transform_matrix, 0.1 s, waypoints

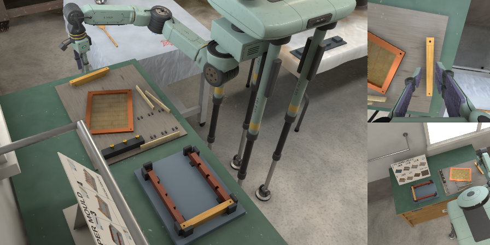R 683 -380 92, 0 1 -100, 14 -99 -1, 31. Base. Camera 963 899 990, -38 -60 -70, -86 50 4
matrix: 0.990 0.143 -0.005 0.683 0.143 -0.990 0.011 -0.380 -0.003 -0.011 -1.000 0.092; gripper: 0.031
base: 0.000 0.000 0.000

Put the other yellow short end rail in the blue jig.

matrix: 0.990 0.144 -0.002 0.685 0.144 -0.990 0.002 -0.382 -0.002 -0.003 -1.000 0.082
